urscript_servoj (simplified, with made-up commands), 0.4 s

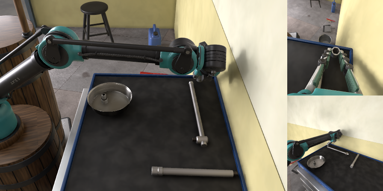R joints -67 54 91 41 91 89, 396 810 996, -61 24 -75, 37 93 0, 26. Camera 1180 310 1673, -72 23 -66, 31 95 0
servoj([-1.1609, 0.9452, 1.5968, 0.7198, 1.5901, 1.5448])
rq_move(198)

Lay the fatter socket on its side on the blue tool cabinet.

servoj([-1.2697, 0.8258, 1.5389, 0.3363, 1.5394, 1.6293])
rq_move(255)
